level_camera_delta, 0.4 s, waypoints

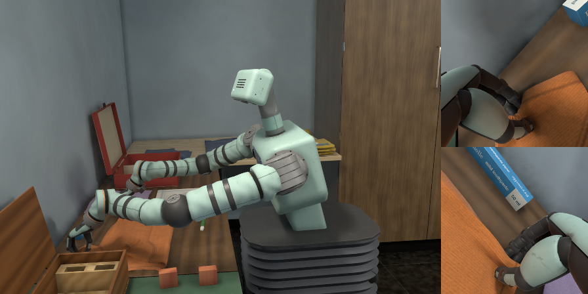R -409 612 1473, 1 100 -1, -100 1 -6, 12, tips 13 25 104, 18 48 106, 4 51 105. L -470 612 1172, -1 100 0, 100 1 6, 13, tips 13 -26 104, 17 -53 105, 3 -50 105. Base. Camera 625, -1 23 97, 100 3 0

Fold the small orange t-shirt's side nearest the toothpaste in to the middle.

R503504501500500500488t500505500i500492499m500492500 L503505500500500499487t500494500i500508500m500508500 B500500500
